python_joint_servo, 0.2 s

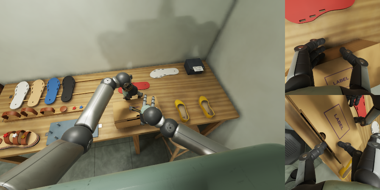R joints 3 25 -47 115 7 -76 71, 463 -82 923, 49 6 -87, 80 -43 42, 28, tips 0 -24 145, 23 99 132, 0 22 146, -23 102 130. L joints 34 -7 -23 54 -45 -67 141, 614 -45 883, 16 -23 -96, -32 -93 17, 39, tips 0 29 145, 23 -28 146, 0 -28 146, -23 -28 146. Torso joints 915. Base. Head -10 56. Camera 125 -13 1630, 55 -10 -83, -17 -99 0
right.servo_j([0.055, 0.444, -0.822, 2.001, 0.123, -1.331, 1.234])
right.gripper.move(0.028)
right.move_thumb(0.000, -0.024, 0.145)
right.move_index(0.023, 0.099, 0.132)
right.move_middle(0.000, 0.022, 0.146)
right.move_ring(-0.023, 0.102, 0.130)
left.servo_j([0.591, -0.115, -0.405, 0.941, -0.786, -1.173, 2.455])
left.gripper.move(0.039)
left.move_thumb(0.000, 0.029, 0.145)
left.move_index(0.023, -0.028, 0.146)
left.move_middle(0.000, -0.028, 0.146)
left.move_ring(-0.023, -0.028, 0.146)
torso.move(0.915)
base.move(0.000, 0.000, 0.000)
head.move(-0.173, 0.976)

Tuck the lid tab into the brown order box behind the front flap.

right.servo_j([0.055, 0.442, -0.819, 1.999, 0.122, -1.331, 1.233])
right.gripper.move(0.026)
right.move_thumb(0.000, -0.022, 0.144)
right.move_index(0.023, 0.103, 0.128)
right.move_ring(-0.023, 0.103, 0.129)
left.servo_j([0.591, -0.114, -0.406, 0.941, -0.786, -1.173, 2.454])
left.gripper.move(0.040)
left.move_thumb(0.000, 0.030, 0.145)
left.move_index(0.023, -0.027, 0.146)
